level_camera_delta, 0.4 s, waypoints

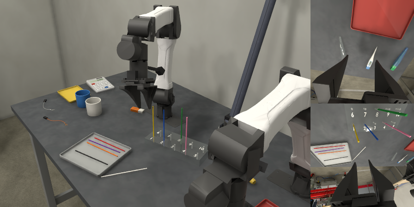R -43 473 877, -2 92 -39, 91 -14 -39, 34. L 169 547 449, 3 100 4, 62 2 -78, 75. Camera 655, -1 47 88, 100 2 0

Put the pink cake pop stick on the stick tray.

R639487472476464523500
